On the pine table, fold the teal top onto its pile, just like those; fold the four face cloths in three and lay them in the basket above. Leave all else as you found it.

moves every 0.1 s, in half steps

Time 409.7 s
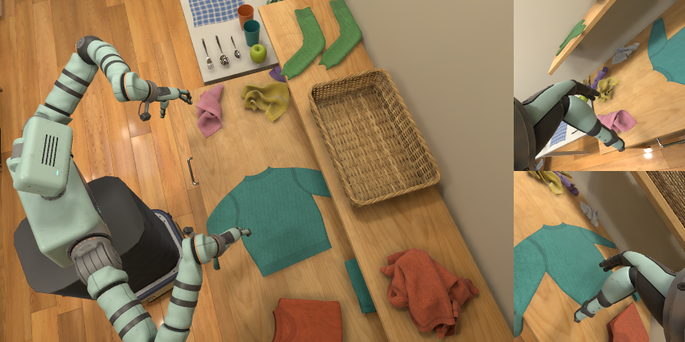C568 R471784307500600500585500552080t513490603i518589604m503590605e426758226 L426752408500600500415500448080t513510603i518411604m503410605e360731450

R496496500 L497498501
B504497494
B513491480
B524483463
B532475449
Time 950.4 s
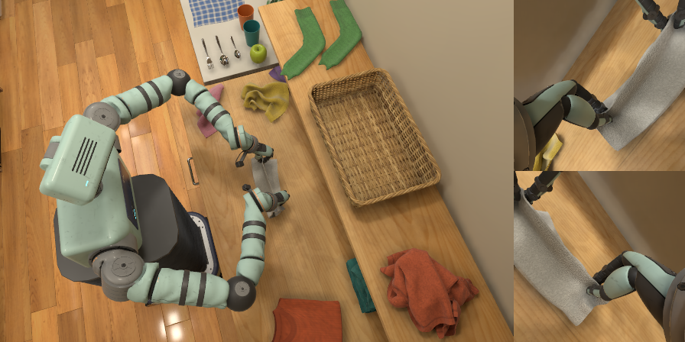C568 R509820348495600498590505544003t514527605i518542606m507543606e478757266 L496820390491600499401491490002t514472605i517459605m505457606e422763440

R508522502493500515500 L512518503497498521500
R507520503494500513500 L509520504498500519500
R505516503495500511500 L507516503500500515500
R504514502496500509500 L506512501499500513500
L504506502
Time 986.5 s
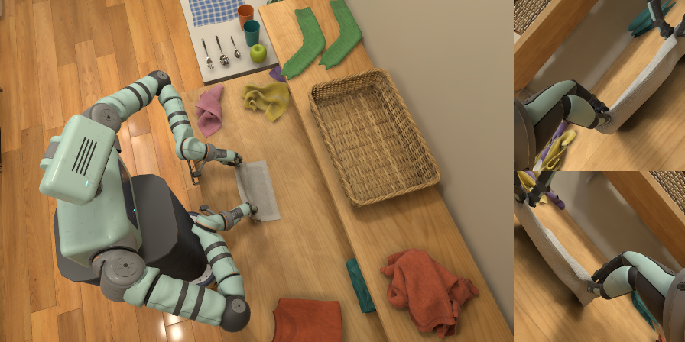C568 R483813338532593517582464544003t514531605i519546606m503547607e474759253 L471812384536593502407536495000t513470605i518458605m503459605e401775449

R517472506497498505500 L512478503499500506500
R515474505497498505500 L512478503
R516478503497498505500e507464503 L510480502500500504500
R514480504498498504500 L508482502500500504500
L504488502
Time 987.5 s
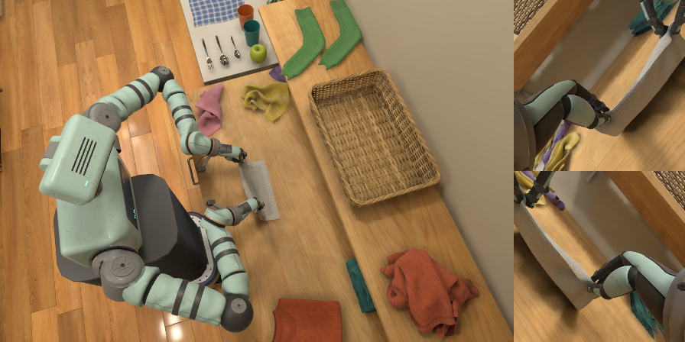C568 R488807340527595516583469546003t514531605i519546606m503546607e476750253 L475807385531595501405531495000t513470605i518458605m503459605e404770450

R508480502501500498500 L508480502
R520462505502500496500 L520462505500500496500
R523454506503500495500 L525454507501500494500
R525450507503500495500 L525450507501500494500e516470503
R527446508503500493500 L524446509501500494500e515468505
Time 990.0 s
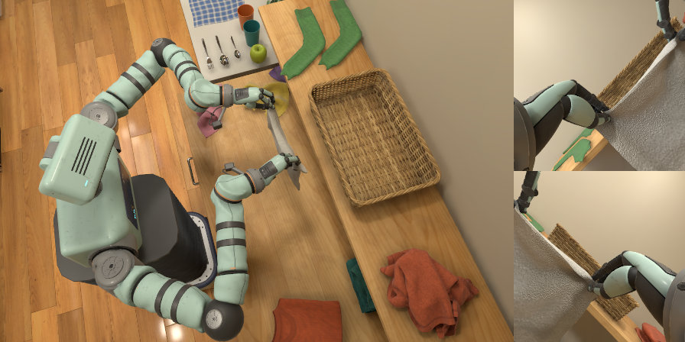C568 R515728347561572533564431534002t514532604i519546606m504547607e472715250 L502728393569572505428569495000t513470605i518458606m503459606e417735450

L498488499
R498496499501500498500 L497496501501498498500
hold
hold
hold
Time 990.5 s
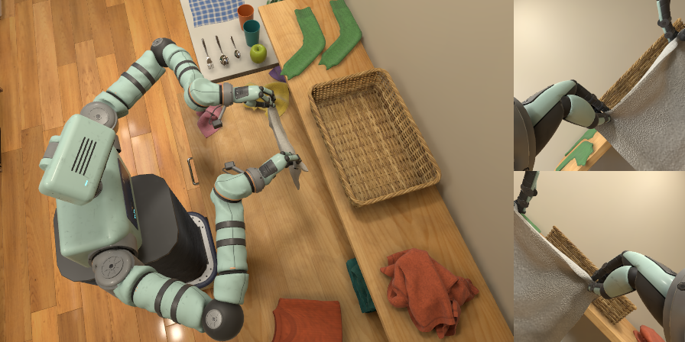C568 R516725347562570534562429533002t514532604i519546606m504547607e472715250 L502726393571571505430571495000t513470605i518458606m503459606e417735450

hold
hold
hold
hold
hold
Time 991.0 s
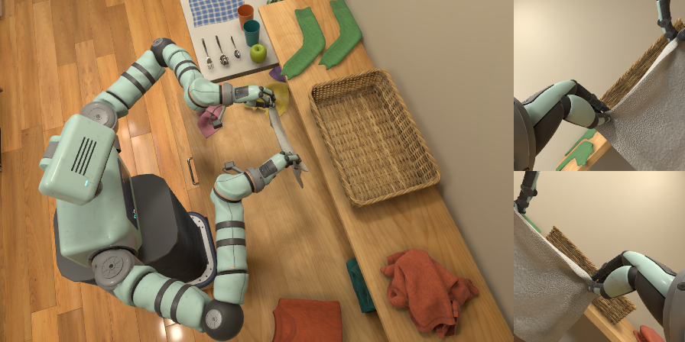C568 R516726347562570534562429533002t514532604i519546606m504547607e472715250 L502726393571571505430571495000t513470605i518458606m503459606e417735450

hold
hold
hold
hold
hold
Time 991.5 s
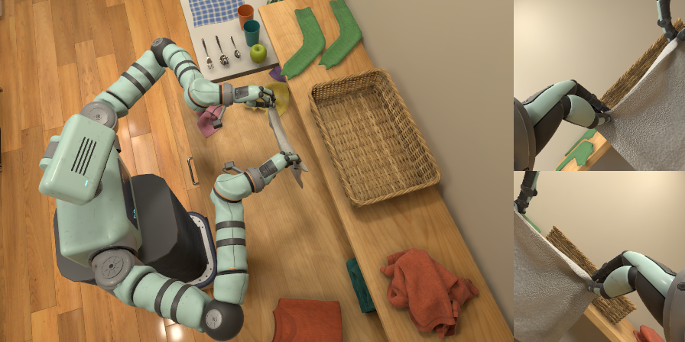C568 R516726347562570534562429533002t514532604i519546606m504547607e472715250 L502726393571571505430571495000t513470605i518458606m503459606e417735450

hold
hold
hold
hold
hold
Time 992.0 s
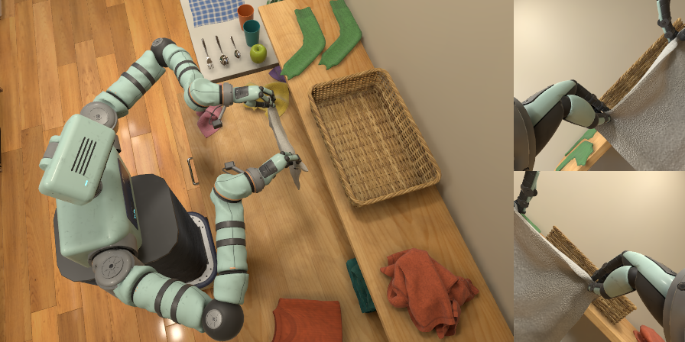C568 R516726347562570534562429533002t514532604i519546606m504547607e472715250 L502726393571571505430571495000t513470605i518458606m503459606e417735450

hold
hold
hold
hold
hold
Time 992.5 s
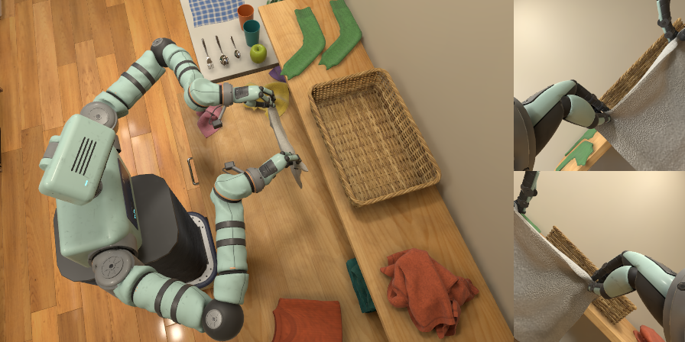C568 R516726347562570534562429533002t514532604i519546606m504547607e472715250 L502726393571571505430571495000t513470605i518458606m503459606e417735450

hold
hold
R498474499501500498500 L498474499
R500450500502500496500e494478504 L503450499500500496500
R503438499503500495500e491472505 L504436500501500494500
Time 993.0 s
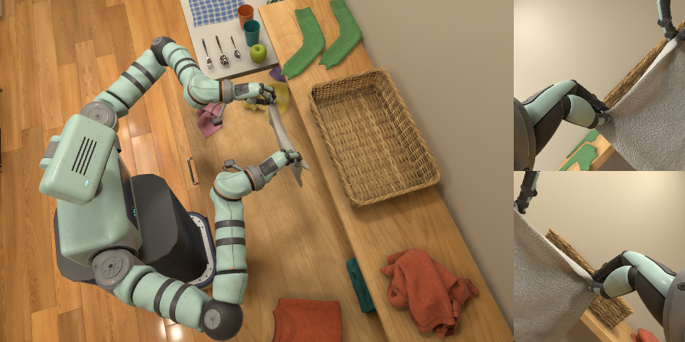C568 R516721348563570534562428532002t514532604i519547606m504547607e471712250 L503721393571570505430572495000t513470605i518458606m503459606e418733449

R504432500503500493500 L504430502501500494500
R505424503503500493500 L505426503502502492500
R510420502503500493500 L508422502502500492500e508464488
R512420503503500493500 L510418502500500491500
R513418501505500494500 L512416503500500491500
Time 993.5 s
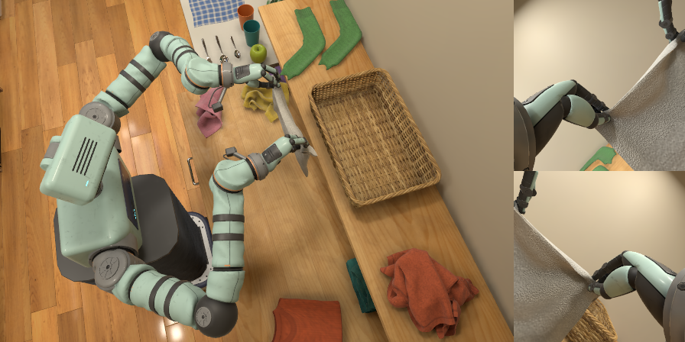C568 R519703348567565536558424531002t514532604i519547606m504547607e469705252 L505703394575566506434575495000t513470605i518458606m503459606e420723446

R513418500506500492500e493476515 L514418502502500492500
R516420499504500491500 L516422499502500492500
R517426497503500493500 L517426497500500491500
R519432498503500493500 L519432498500500491500
R517438497503500493500 L518440499502500492500
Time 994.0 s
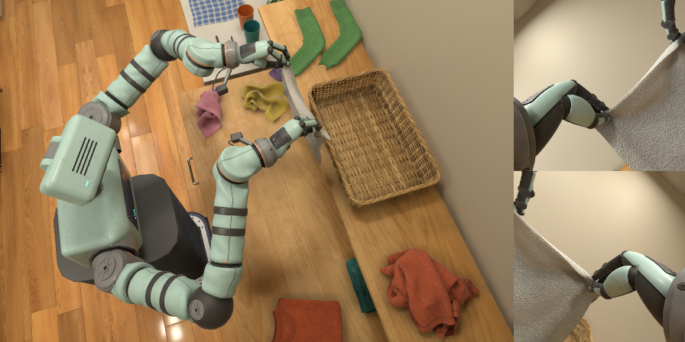C568 R525680348571559538552420528002t514532604i519547606m504547607e468699256 L511680394580560506440580496000t513470605i518458606m503459606e424715439

R514448498503500495500 L514448498501500494500
R507468499 L507468499
hold
L496496500
hold
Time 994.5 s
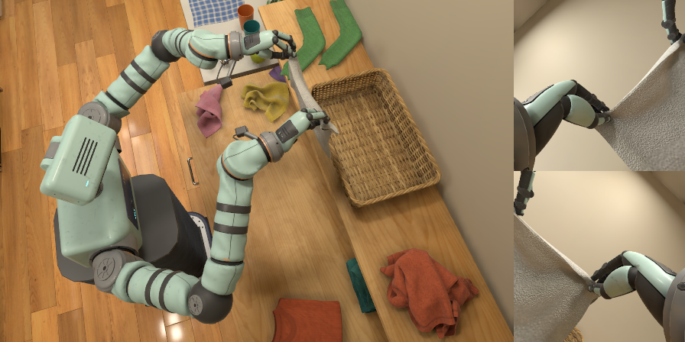C568 R527673348572558539551418527002t514532604i519547606m504547607e467698258 L514673394581558506442582496000t513470605i518458606m503459606e426712435

hold
hold
hold
B502494500
B506481500
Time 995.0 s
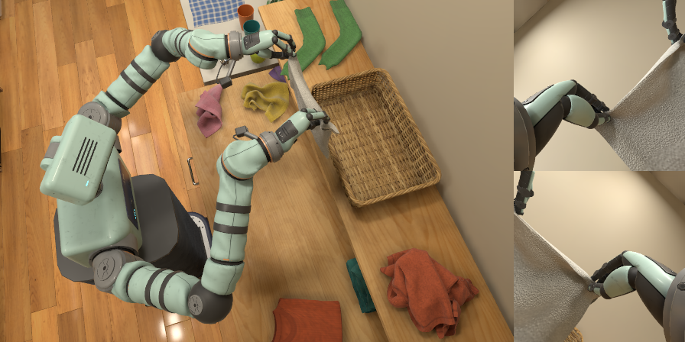C568 R527673348572557538551418527002t514532604i519547606m504547607e468698258 L514673394582558505443582496000t513470605i518458606m503459606e427712435

R502498492 B509469500
B510464500
B509470500
B505484500
hold
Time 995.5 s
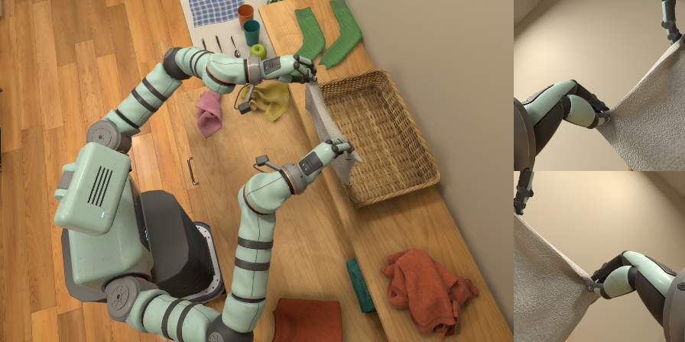C568 R539674330572558539551418526002t514532604i519547606m504547607e476698245 L525674375581558506442581497000t513470605i518458606m503459606e435712422

hold
hold
hold
hold
hold
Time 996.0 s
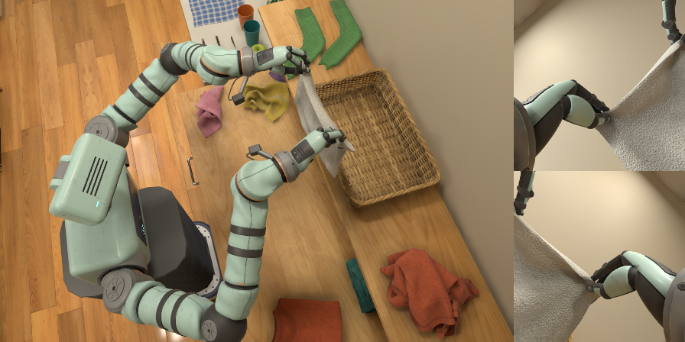C568 R535673336572557538551418527002t514532604i519547606m504547607e476698245 L522673381581558505442582496000t513470605i518458606m503459606e435712422

hold
hold
hold
hold
hold
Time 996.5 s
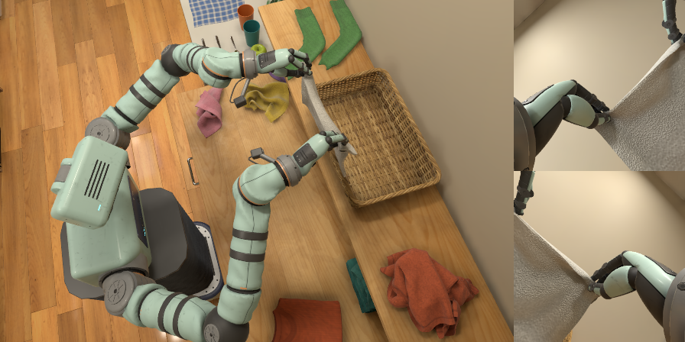C568 R535673335572557539551418527002t514532604i519547606m504547607e476698245 L522673381581558506442582496000t513470605i518458606m503459606e435712422

hold
hold
hold
hold
hold
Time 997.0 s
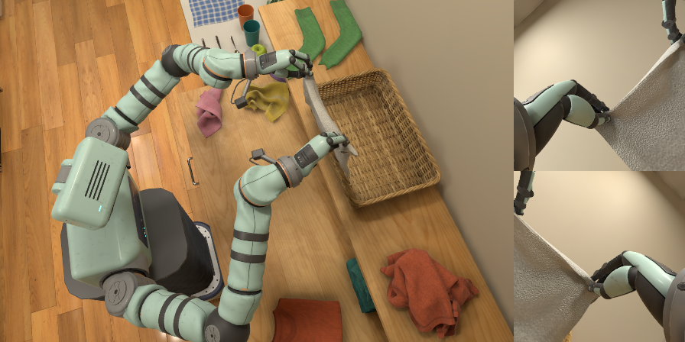C568 R536673334572557539551418527002t514532604i519547606m504547607e476698245 L523673380581558506442582496000t513470605i518458606m503459606e435712422

hold
hold
hold
hold
hold
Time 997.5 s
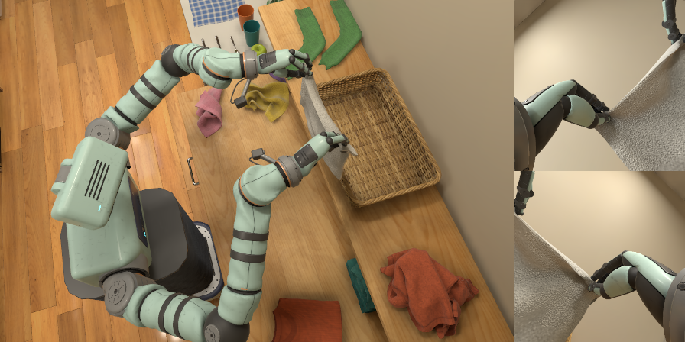C568 R536673334572557539551418527002t514532604i519547606m504547607e476698245 L522673380581558506442582496000t513470605i518458606m503459606e435712422

hold
hold
hold
hold
hold
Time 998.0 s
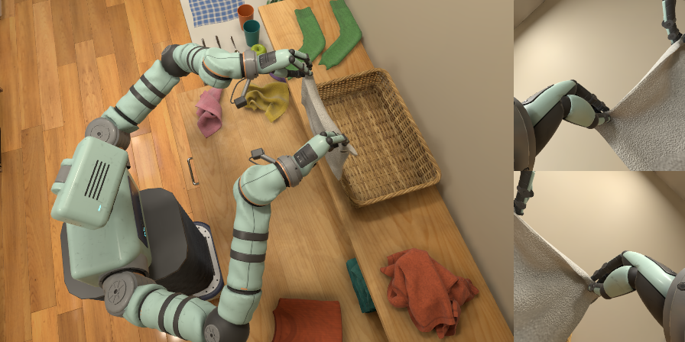C568 R536673335572557539551418527002t514532604i519547606m504547607e476698245 L522673380581558506442582496000t513470605i518458606m503459606e435712422

hold
hold
hold
hold
hold
